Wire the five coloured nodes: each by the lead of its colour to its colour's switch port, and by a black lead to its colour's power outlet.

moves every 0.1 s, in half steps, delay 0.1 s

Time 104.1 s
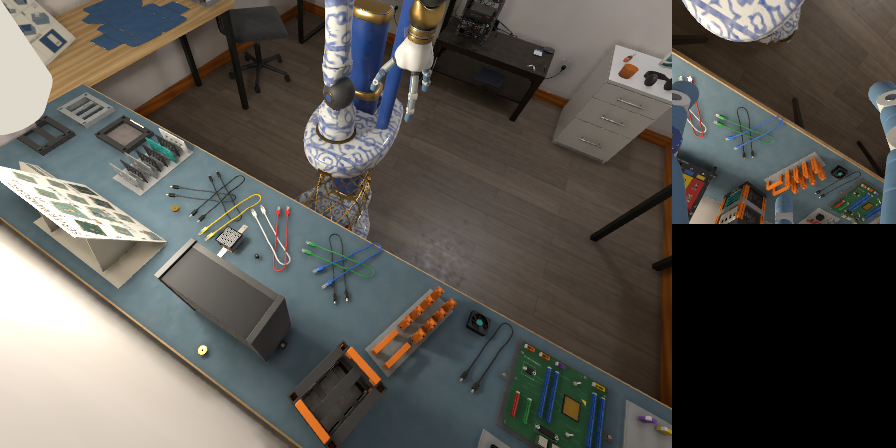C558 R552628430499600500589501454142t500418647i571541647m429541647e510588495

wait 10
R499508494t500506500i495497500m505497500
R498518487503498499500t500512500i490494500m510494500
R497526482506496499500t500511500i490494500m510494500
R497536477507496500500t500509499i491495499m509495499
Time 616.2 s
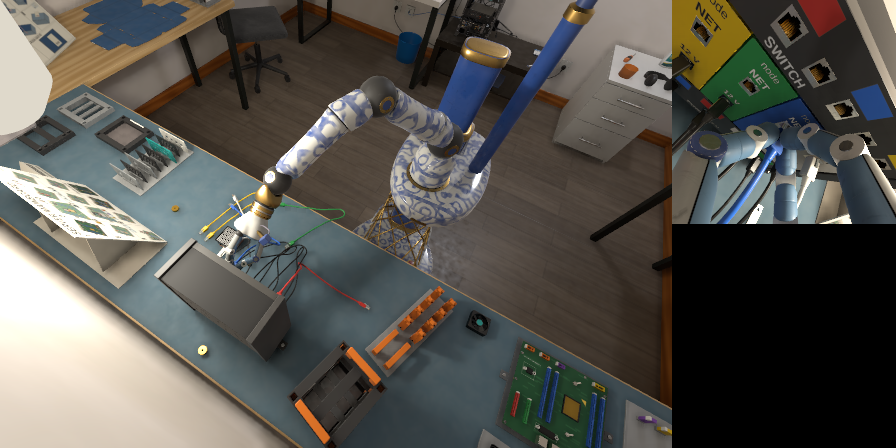C558 R444695338454555430411466531005t500487646i505502643m490508645e534622418

R499502494499500502500
hold
hold
hold
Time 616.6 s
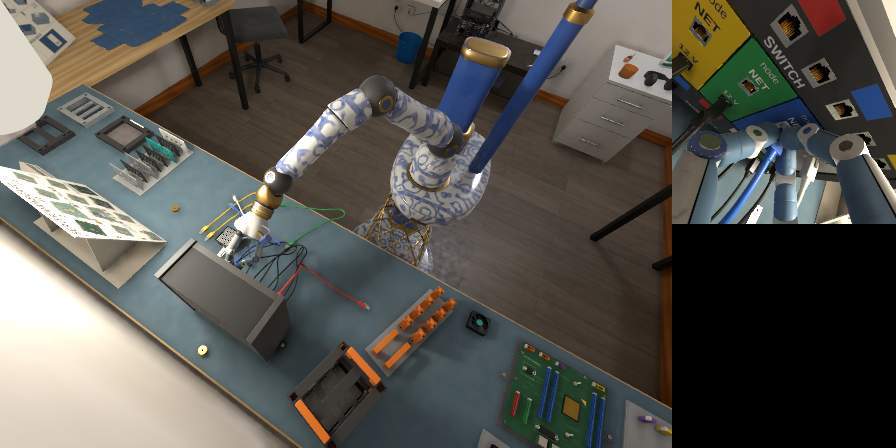C558 R444695337454555430412465531005t500487646i505502643m490508645e534622419

hold
hold
Rt499514493i497497498
hold
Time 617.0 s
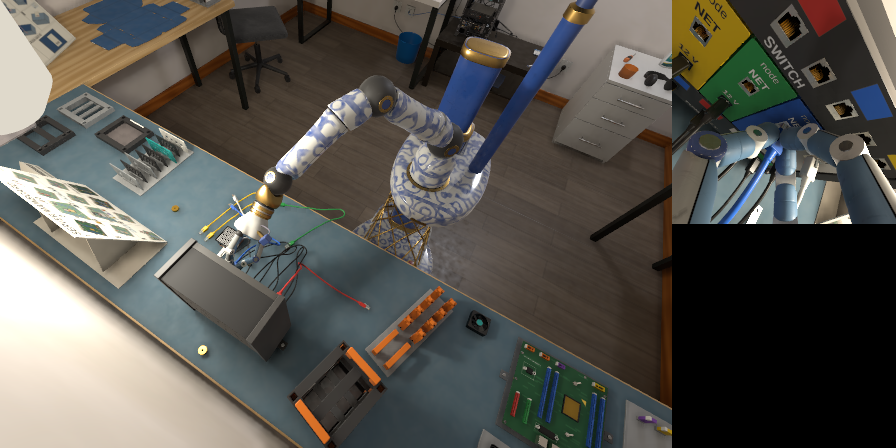C558 R444695337454555430412465531005t500487646i505502643m490508645e534622419

hold
hold
hold
hold
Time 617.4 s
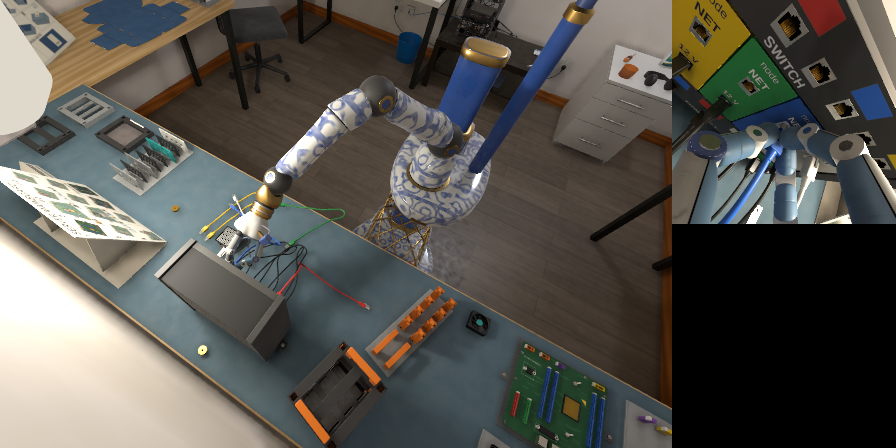C558 R444695337454555430412465531005t500487646i505502643m490508645e534622419

hold
hold
R497502493
hold
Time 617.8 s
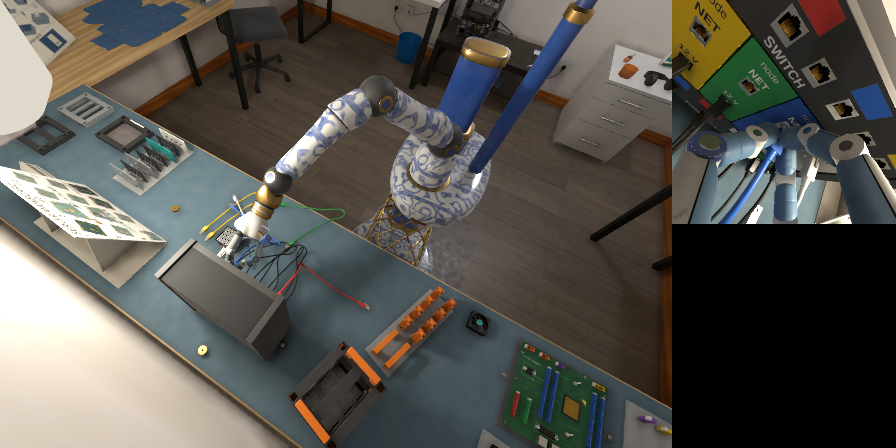C558 R444695337454555430412465531005t500487646i505502643m490508645e534622419

R496502491
hold
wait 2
R498500496t499507497i499499500m507492496
R501500498t500499500i499500500m501500500
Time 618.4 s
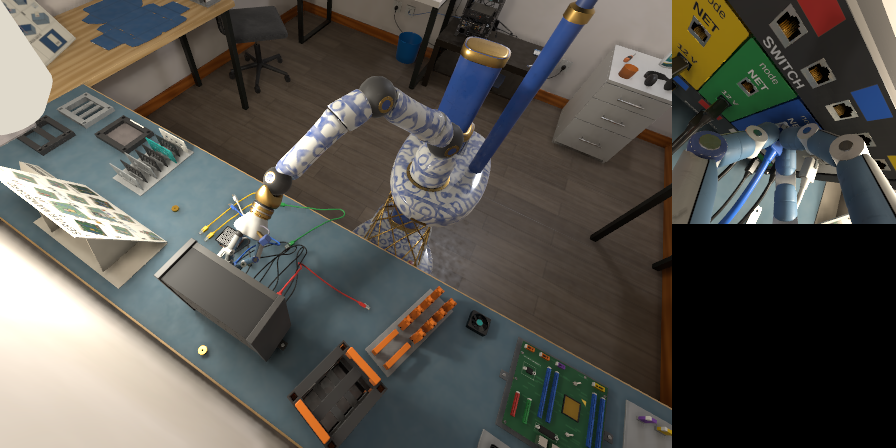C558 R444695337454555430412465531005t500487646i505502643m490508645e534623418

R502500501i501501500m499500500
R502500504t500499500i502501500m499500500
R506504509502496504500t500498500i503501500m499500499
R508508514503490507500i503502500m498501499
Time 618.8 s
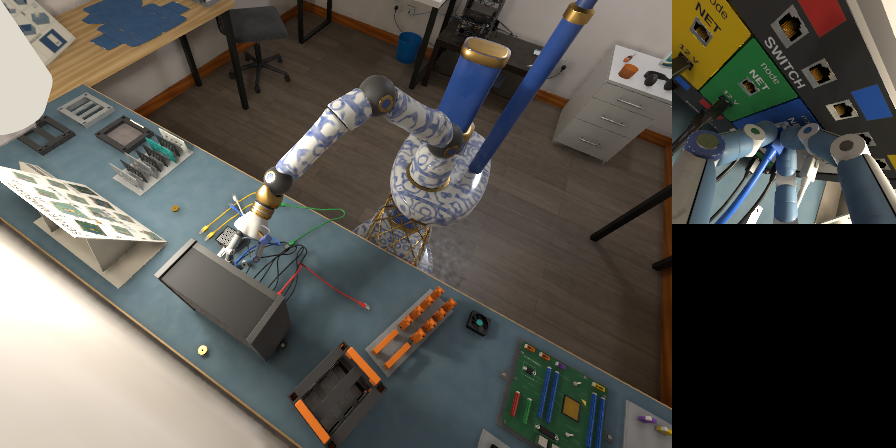C558 R444695338454554430412465531009t500484646i506503643m488509646e534622420

R508512517504488509500t500497499i503502500m497501499
R507512511504490509500t500498500
R506508506t500499500i503502501
hold
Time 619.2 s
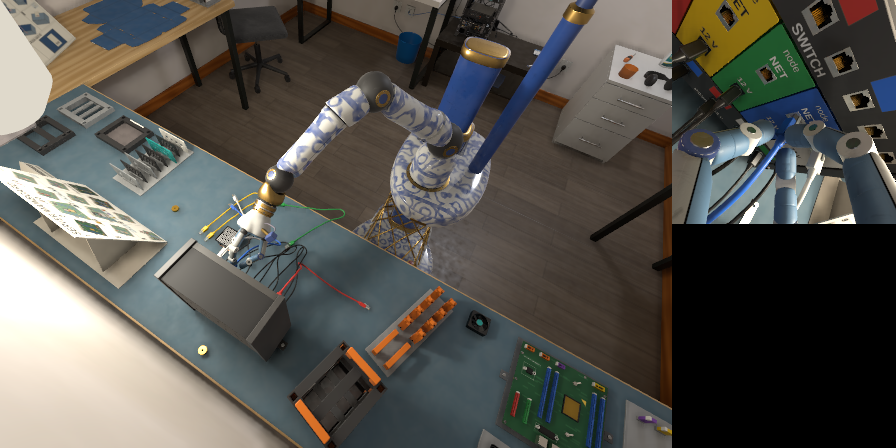C558 R446697340456553428412458523016t500481646i510505644m486510645e532623424

R500500500500498500500t500501500
Rt500501501i505503503m499499502
Rt500504500i504503502m501498501
Rm502497501
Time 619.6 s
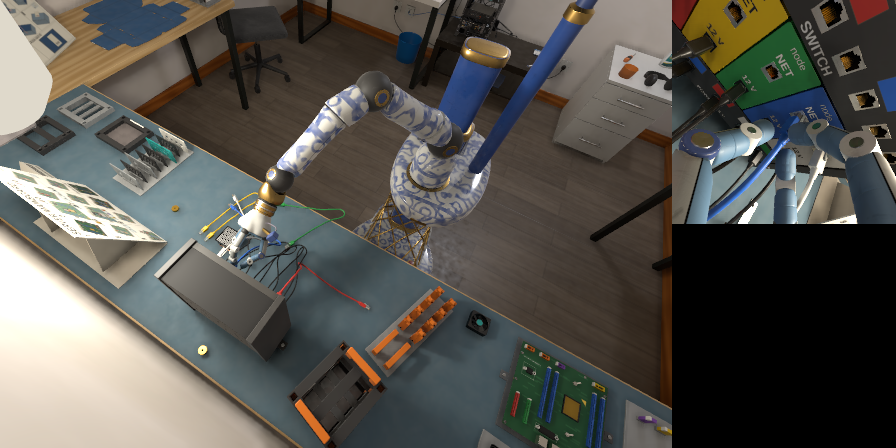C558 R446697340456554428412458522018t500482646i512507645m485510646e532623424

Rt500505500m504497500
Rm504497500
Rt500504501m505497500
Rt500504500m505497500
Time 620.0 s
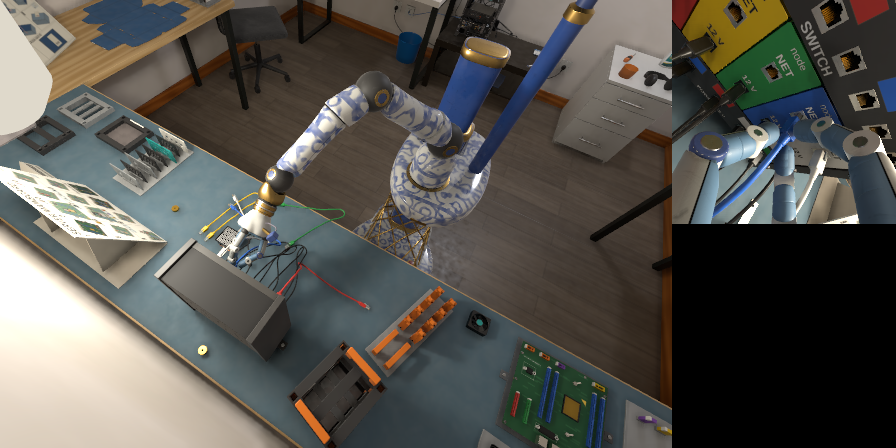C558 R446697340456554428412458522013t500488647i515509646m488507647e532623424

Rm505497500
Rt500506497i493496497m508495495
Rt500512493i485491492m515491489
Rt500517489i480488487m521488483
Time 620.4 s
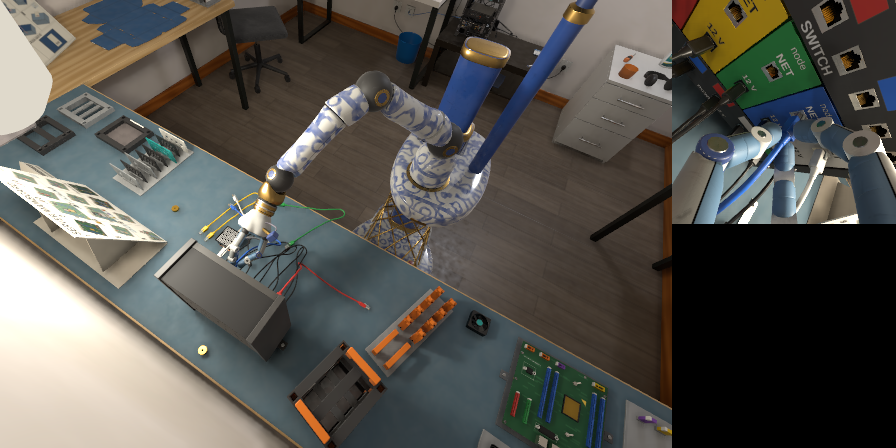C558 R446697341456554428412458522010t500489647i514508646m491506648e532623424

Rt500518490i482489489m521487485
Rt500512494i488493493m515490490
hold
hold
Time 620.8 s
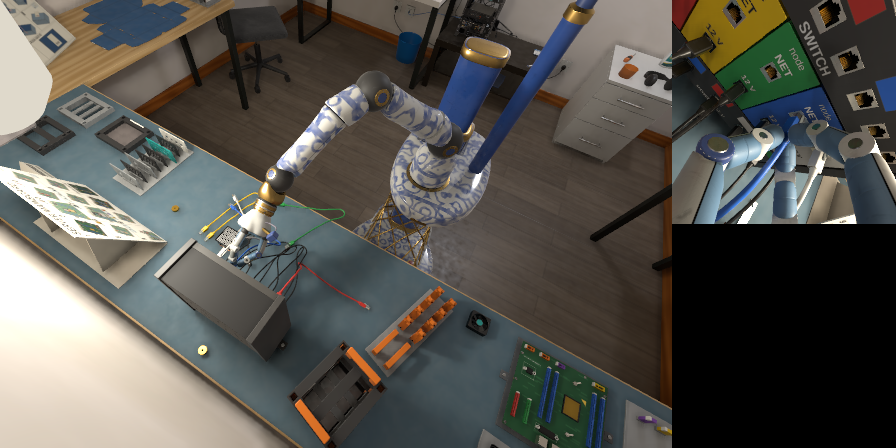C558 R446697341456553428412458522006t500491646i511507645m492506646e532623424

R500496500t500513493i486491492m517489489
R499492497i487492492m516490489
R499492494t500512494i489493493m515490490
R496498491t500513493i488493493m516490489
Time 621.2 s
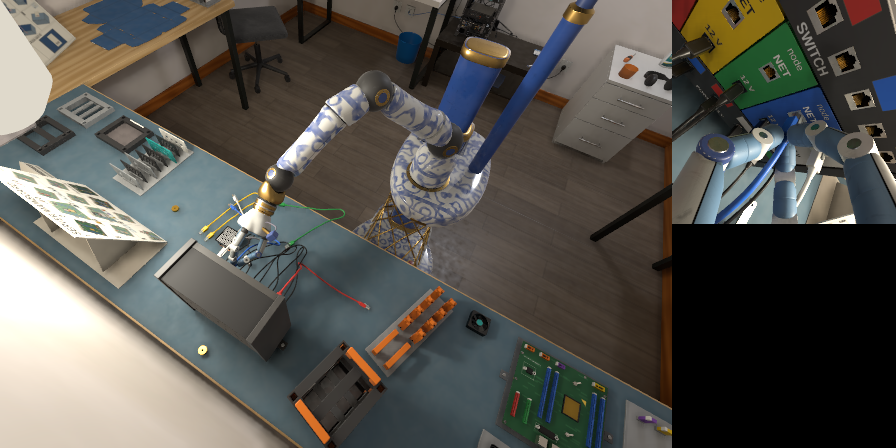C558 R446696341456554428412458522005t500491646i509506644m491506646e533622423

R495500490t500514492i487492492m518489488
R494500487t500516491i485491490m520488486
R492500483t500517491i484491490m521487485
R493502481
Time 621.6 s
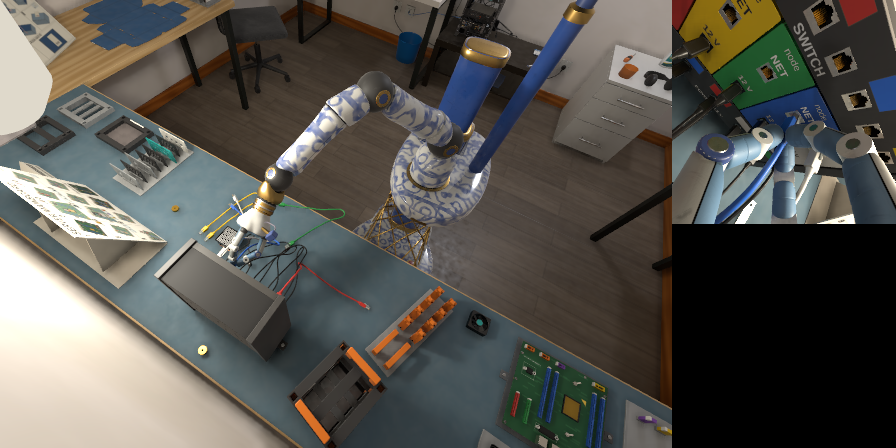C558 R446696340456554428412458522004t500491646i509505644m491505646e532623422

R491502480t500515492i488493492m519490488
R489502479t500511495i493496496m514493492
Rt500509495i495497497m512494493
Rt500506497i499500500m508497496
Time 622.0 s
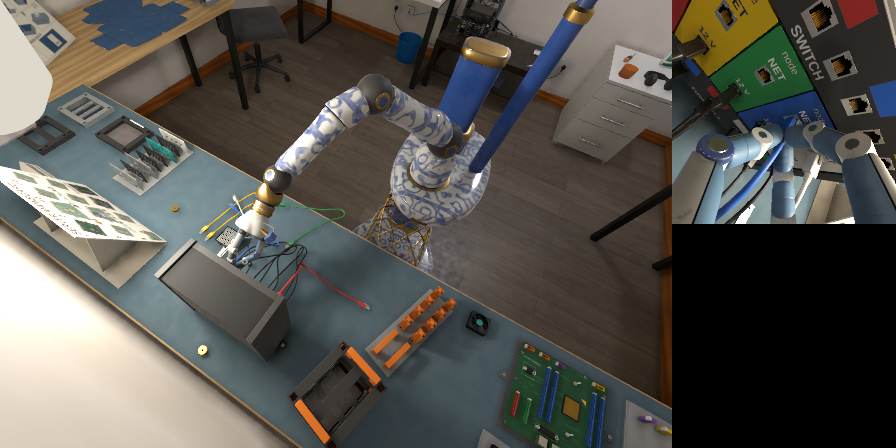C558 R445696339456554428412458522005t500490647i508505644m490504646e532623421

hold
hold
R498498492
R503496499
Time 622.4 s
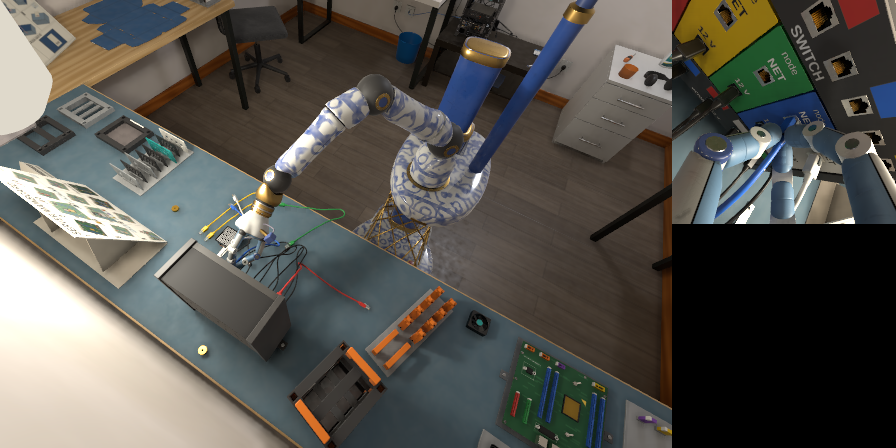C558 R445696339456554428412458522005t500489647i509505644m490504646e532623421

R505496503
R506496506t500507497i498499499m509496496
R505496508t500507497i497498498m510494495
Rt500508496i496497497m511493493
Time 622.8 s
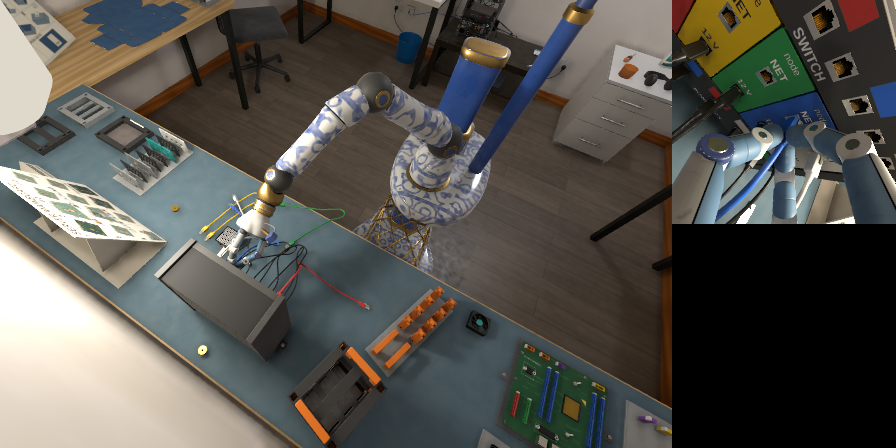C558 R446696340456554428412458522005t500491646i509505644m491507647e532622423

Rt500509496i495496497m512492493
Ri494496497m513491492
Rt500509495
Rt500504497i498498499m508494494
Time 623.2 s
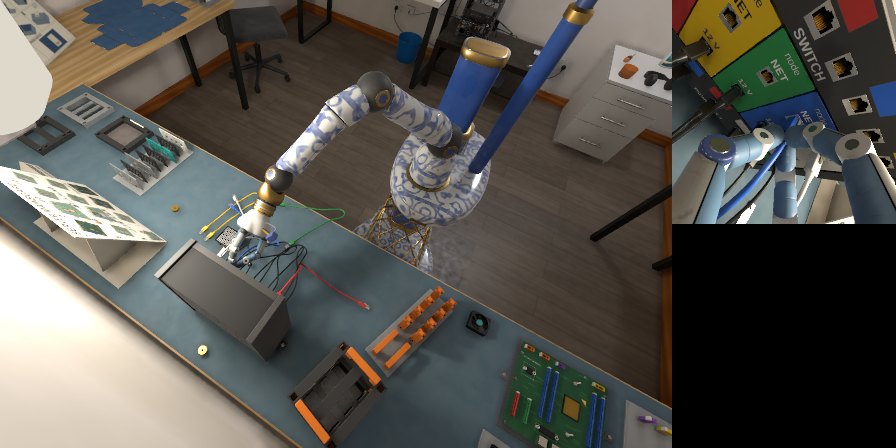C558 R446696340456553428412458522004t500491646i508505644m491507647e532622423

R504496509t500495499i505502501m499499497
R508490517t500489500i509505503m492503499
R513482524t500489501i509506503m491504500
R523472535t500493501i506504502m492504501
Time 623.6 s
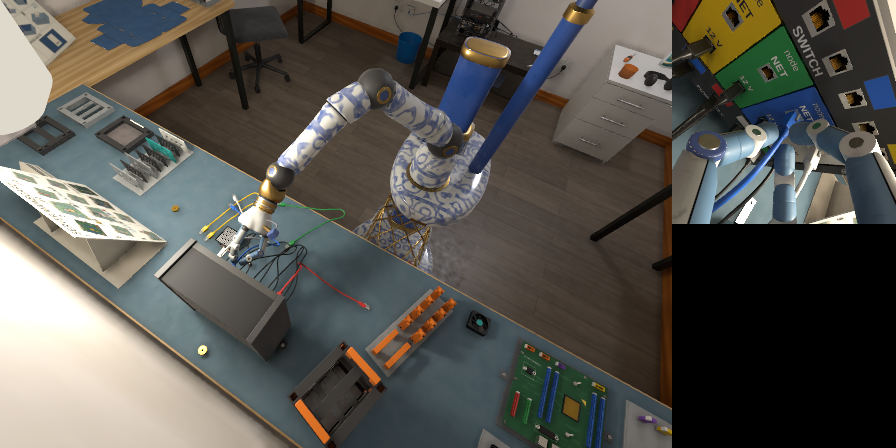C558 R447694343456553428412458523019t500481646i515509646m485509646e534620425

R529460548m496502501
R534448556
R533444553
R528446546
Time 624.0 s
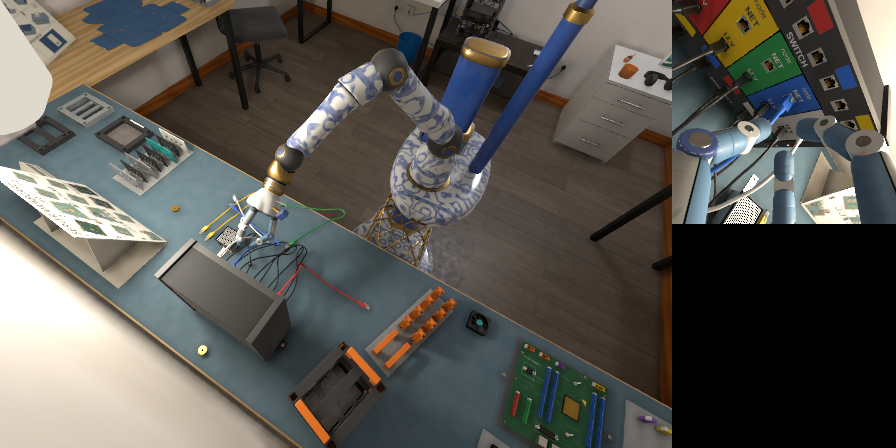C558 R454684353456553428412458523026t500479647i517510647m482511647e543610432

R523452535
R514464523
R508476514
R503488507m501500500
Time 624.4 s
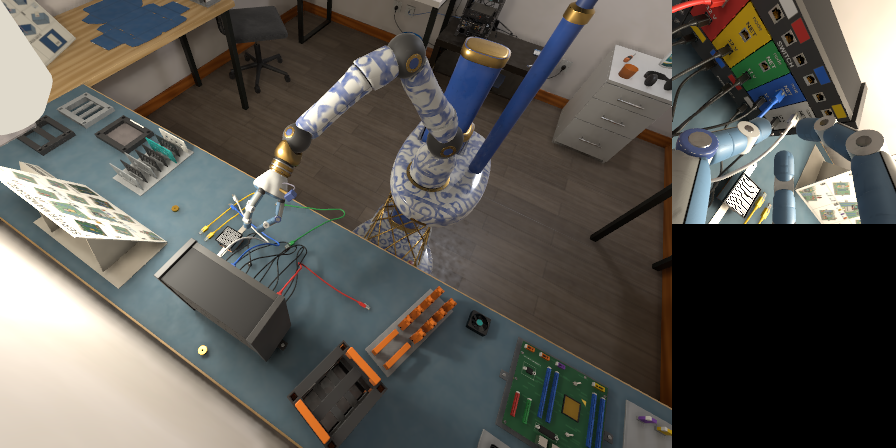C558 R458676359456554428412458523026t500479647i517510647m482511647e549604434

hold
hold
R500500500
B500501500
B501508500
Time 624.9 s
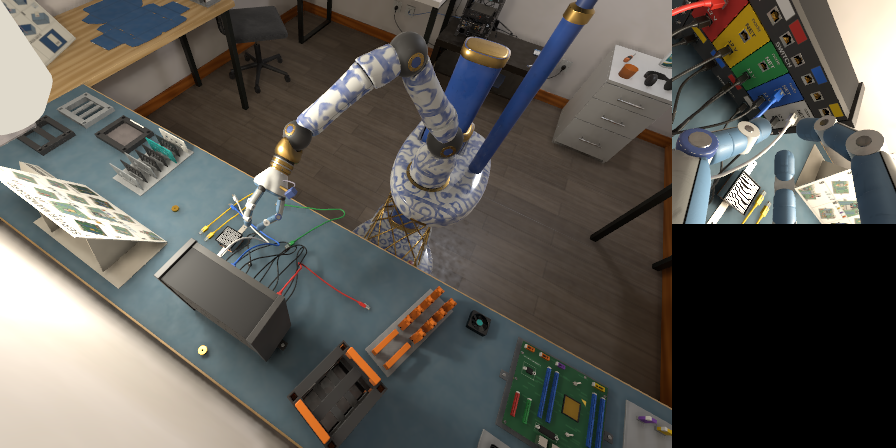C558 R458676359456554428412458522025t500479647i517510647m482511647e550604434

B502521500
B503535500
B504544499
B504547499
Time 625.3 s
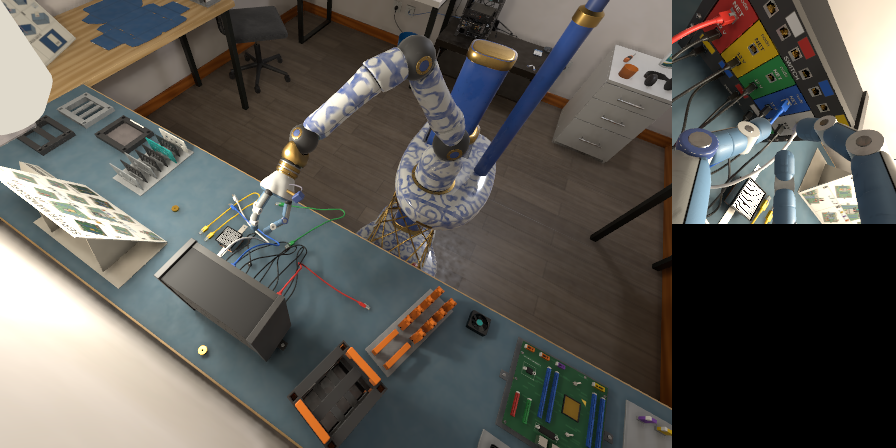C558 R467676353456554428412458522025t500479647i517510647m483511647e561604427

B504545499
B503537500
B502525500
hold
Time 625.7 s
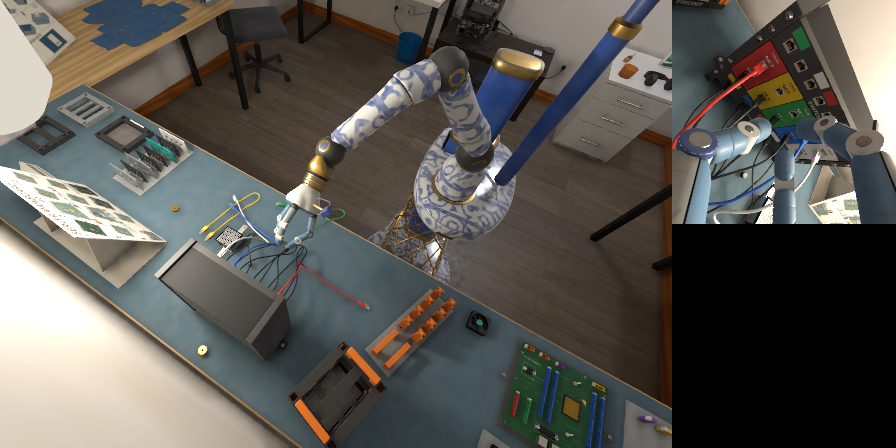C558 R482676344456554428412458523025t500479647i517510647m483511647e574604418

hold
hold
hold
hold
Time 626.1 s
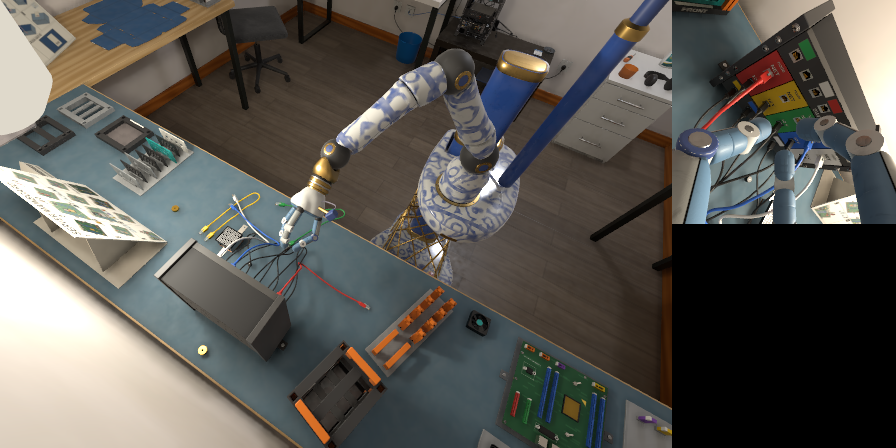C558 R482676344456554428412458523025t500479647i517510647m483511647e574604418

hold
R501500503
R503498514503502499500
R506498532503506499500
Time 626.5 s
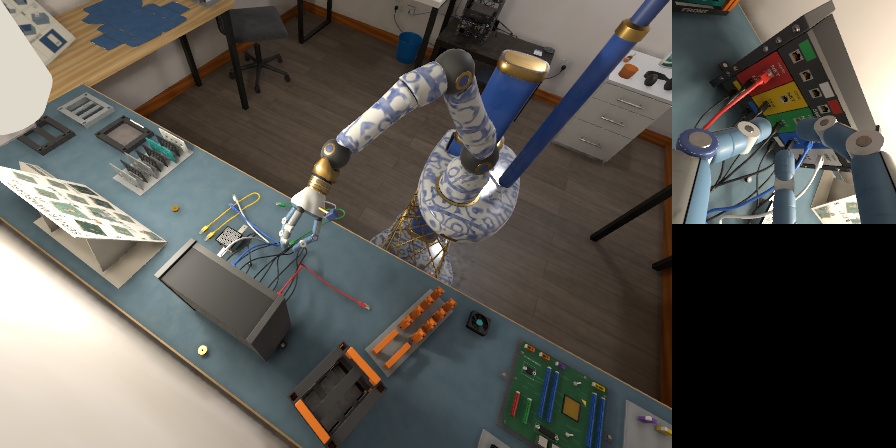C558 R482676344456554428412458523025t500479647i517510647m483511647e575603419

R507506554507510497500
R504516573512516496500
R504528585522528495500
R503536591531540495500
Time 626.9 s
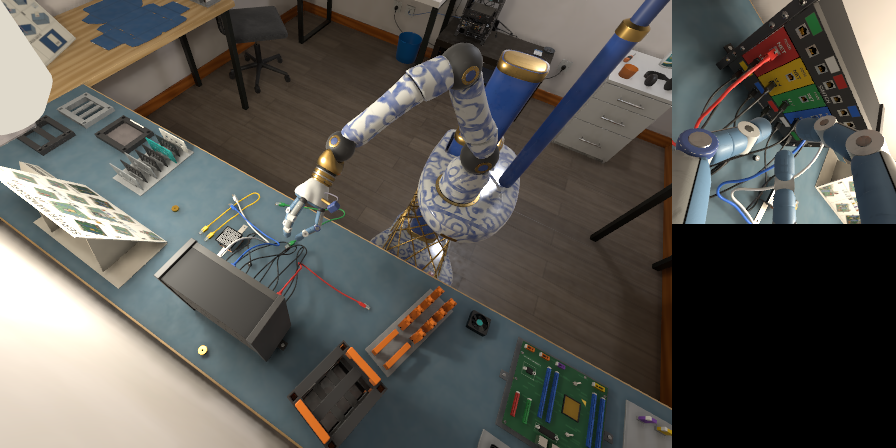C558 R483678357451559436414459528025t500479647i517510647m483511647e581599420

R501542594537548501500
R500546596535552505500
R500552599526552504500
R500556596511550505500
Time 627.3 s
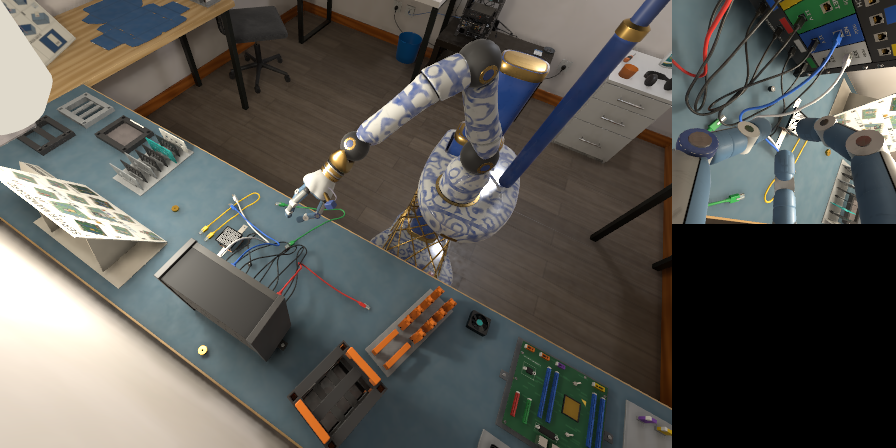C558 R483687378434569471427450546025t500479647i517510647m483511647e587596415

R498568602498552503500
R495572605487552506500
R492578594482550510500
R488580584478548512500
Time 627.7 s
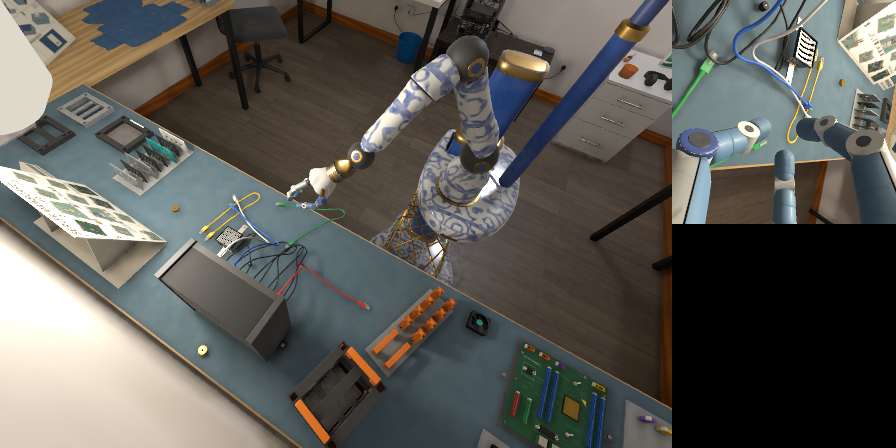C558 R482702400426567495450450571025t500479647i517510647m483511647e577602429

R483580569478540512500
R481576554482530510500e437566553
R479568539489520503500e446562538
R478560524494512499500
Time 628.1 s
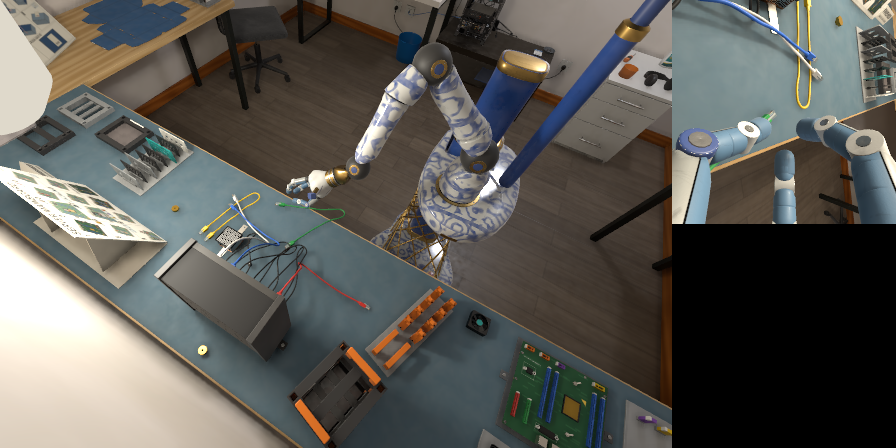C558 R478718413421561506474458587025t500479647i517510647m483511647e564615440

R481544512497508498500
R488530504498504496500
R494516501
hold
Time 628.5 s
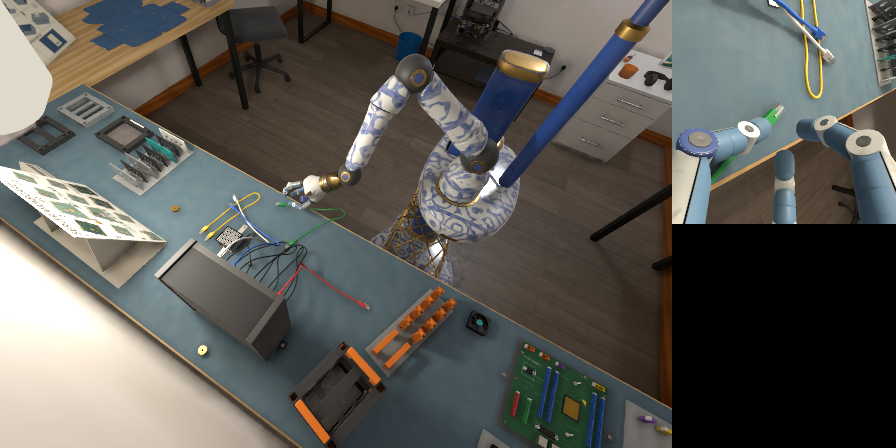C558 R475727416423563508478461589025t500479647i517510647m483511647e559621441

hold
hold
R493504500
R486510501499502502500
R477520500
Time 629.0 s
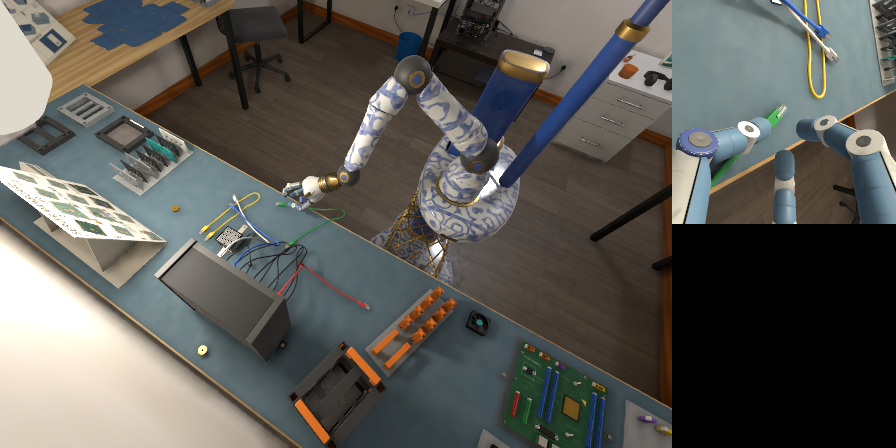C558 R474727416423563508478461589025t500479647i517510647m483511647e558623441

R473524502
R476526501
R483524501
R490522501
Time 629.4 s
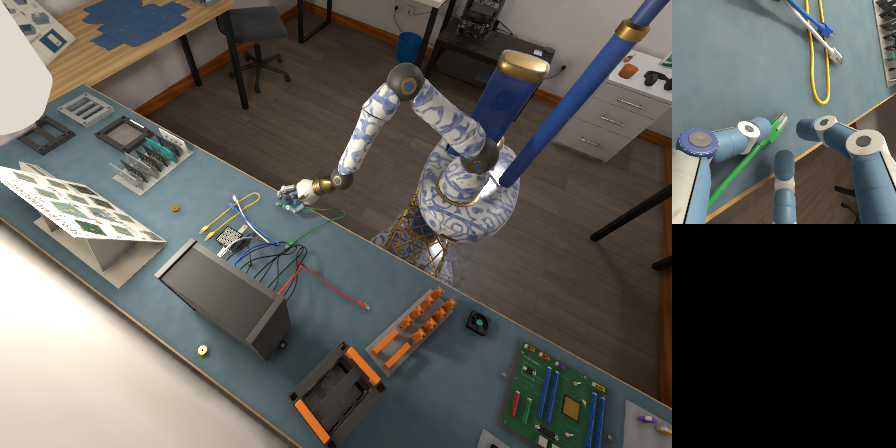C558 R468732416423563508479461590025t500479647i517510647m483511647e554628440

R496518500
hold
R500506500502502501500
Rm499499500
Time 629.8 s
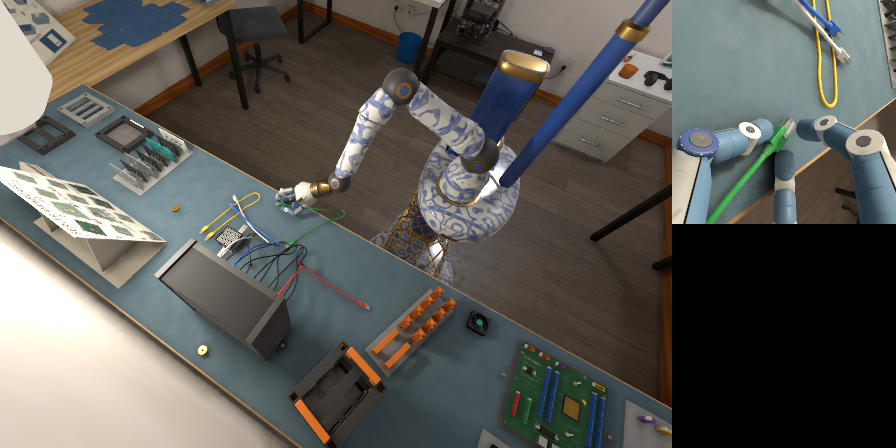C558 R468735416422562508479461590024t500481646i517510647m483511647e553630440

hold
Rt500500501i498498500m502497500
Rt500503501i496497500m504497500
Ri495497500m504497500
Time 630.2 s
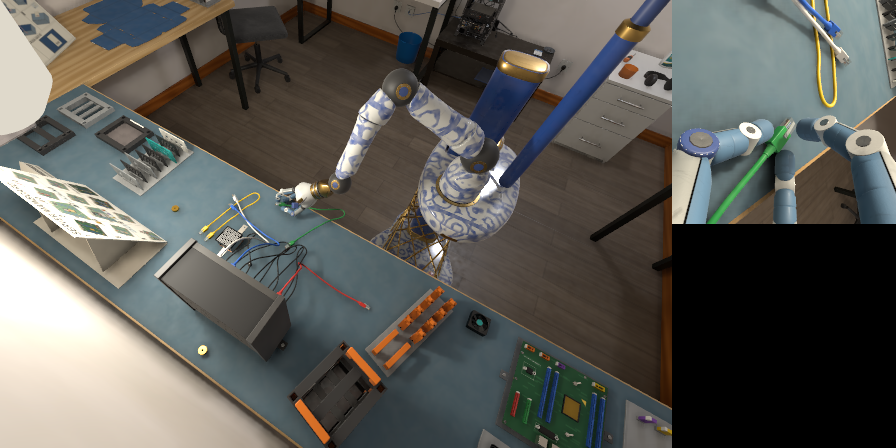C558 R468735416422562509479461590022t500482646i517510647m484510647e553630440

Rt500504501i495497500m504497500
Rt500501499i497498498m503498498
Rt500506497i492495495m509494495
Rt500510495i487493492m514491491
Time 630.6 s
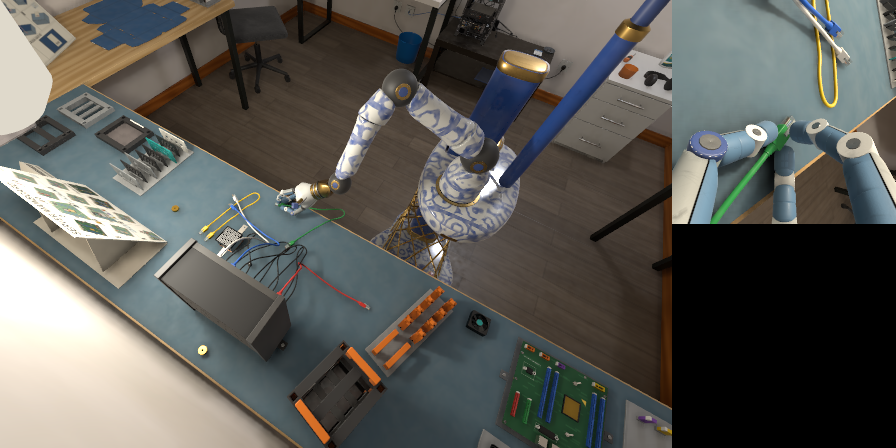C558 R468735416422562509479461590013t500485646i511506646m487508646e553630440

Rt500511494i488493492m514490491
Rt500509496i494497497m510490494
Rt500507497i500500501m507491496
Rm507490495
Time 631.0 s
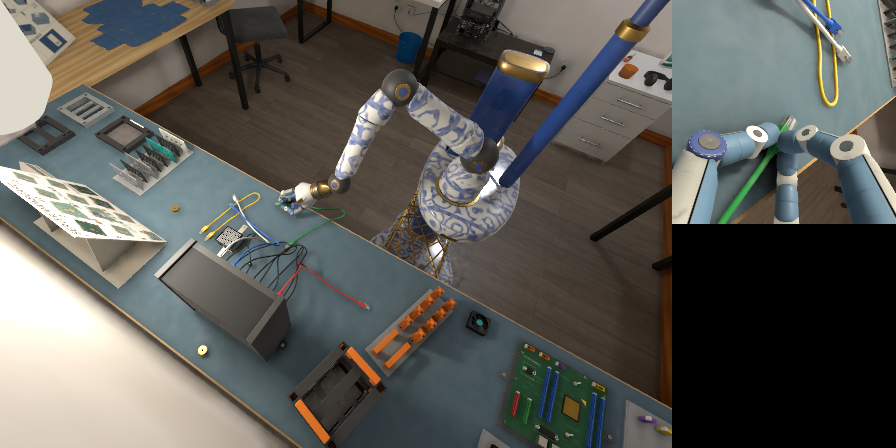C558 R468735416422562509479461590004t500487645i503501641m490509646e552630440

hold
Rm507489494
R500498500
R498488496
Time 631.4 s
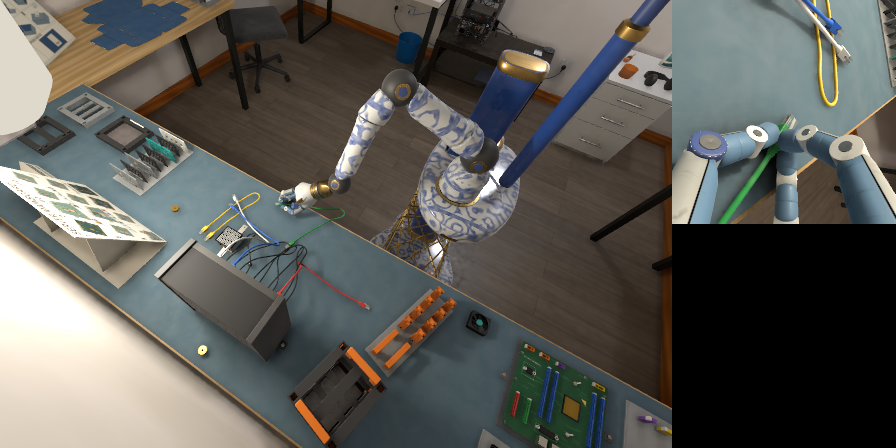C558 R468735416422562509479461590004t500487645i503502642m490509646e553630440

R495478492
R494464487500498500500i499500499m506489495
R492452483498496499500
R492440479500494500500
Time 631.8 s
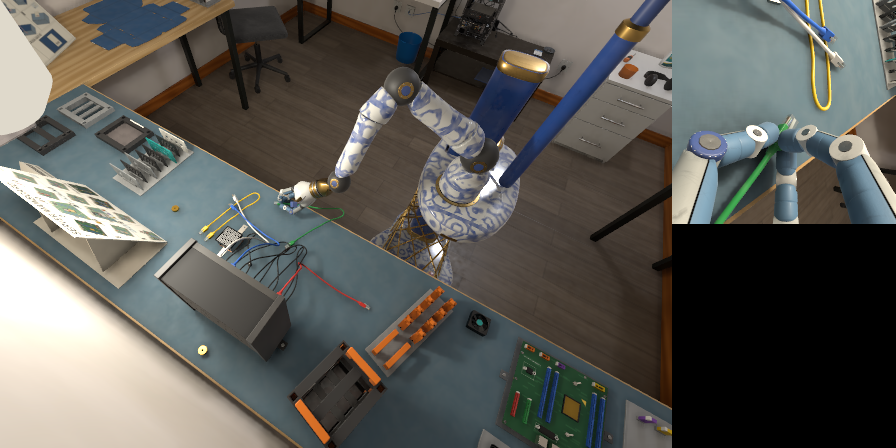C558 R467730414422562509479461589004t500487646i503502641m489508646e555625438

R490430475500492500500t500506497i502501501m504491496e530456486
R492420471500490500500t500505498i504503502m502491497e537450485
R494410468500486500500i503502502m503492497e543446479
R495406466500484500500e550444476
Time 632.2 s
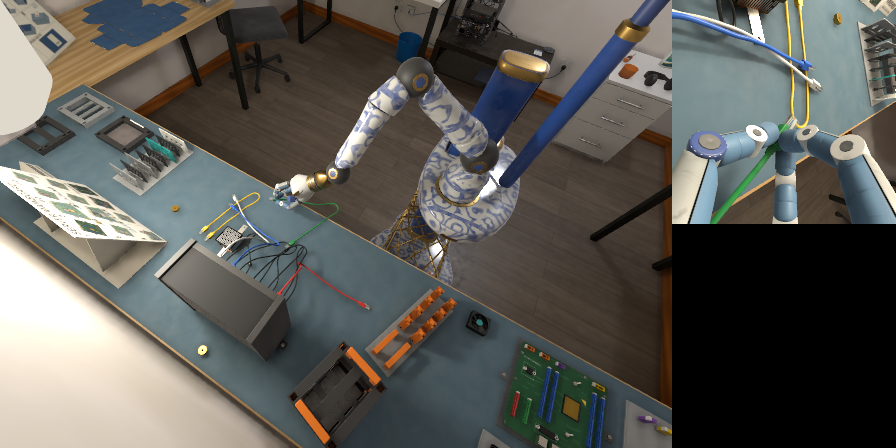C558 R465714409422562504473461588007t500486646i505503642m488508646e563615434

R498404466498482499500
R501404468498480499500
R503404469500478500500
R506412471501478498500
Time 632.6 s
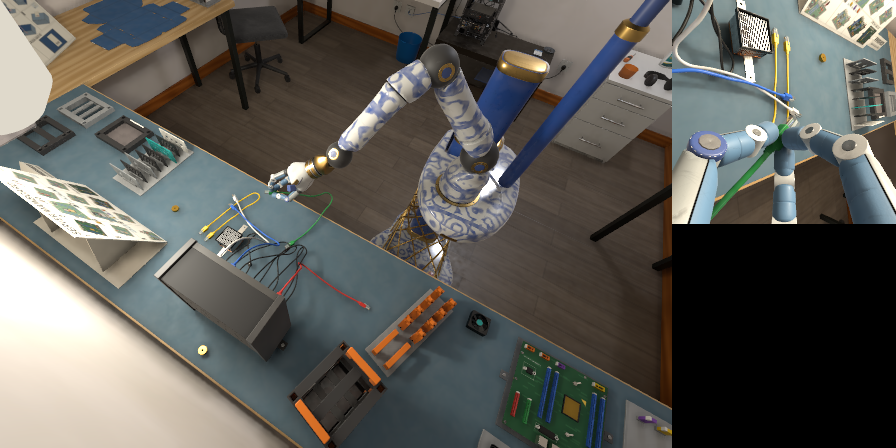C558 R465694401422562493461461584008t500486646i506504643m488507646e574604428

R507414469500478500500
R508406467499476502500t500506497i499499499
R511404471500474500500t500505497
R515404472500474500500i500499500
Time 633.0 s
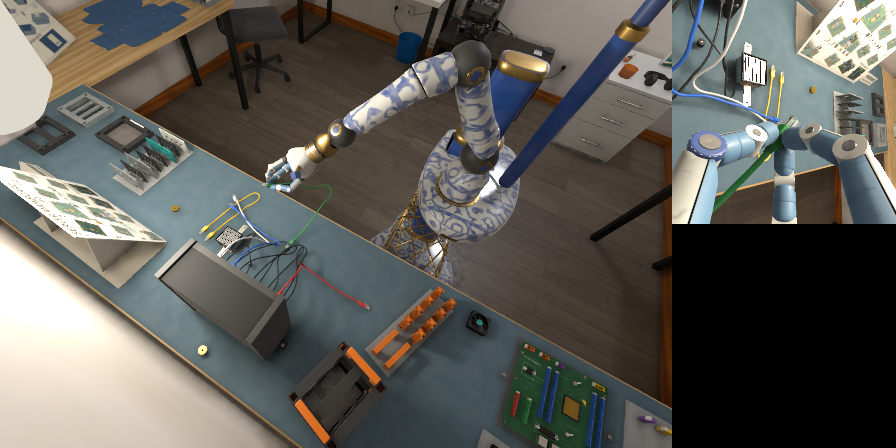C558 R467675394424562479447461576007t500486646i506503643m488507646e586597414

R517406473500472500500i500500501
R516406470500472500500t500506497i499500500m506492496
R517408468501472498500t500508497i497499498m507491495
R520410463500470500500t500509496i496498497m509490494
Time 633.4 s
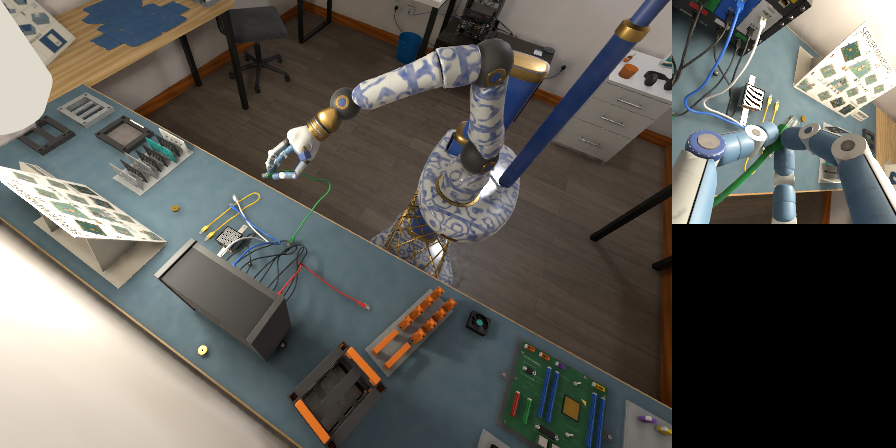C558 R470655388430563465433461564007t500486646i505503643m488507646e592594414

R522412460500470500500t500510495i495497496m510489493
R525414455500472500500t500511495i494496496m512488492
R531420446500472500500t500511494m512487491
R535430439498474499500
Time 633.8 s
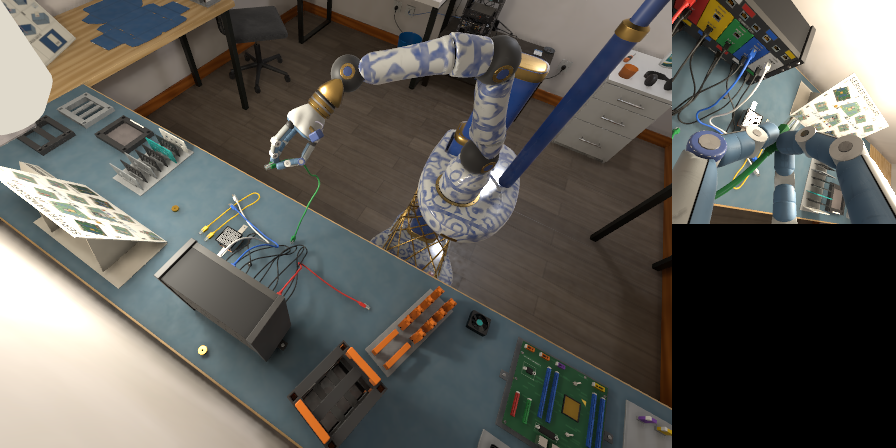C558 R476637379439563452422461549003t500487646i501501640m488507646e595593415

R538438434498476499500i498499499
R540448426500478500500
R542458420499480502500
R541468415497484501500t500508496i501501501m508489494
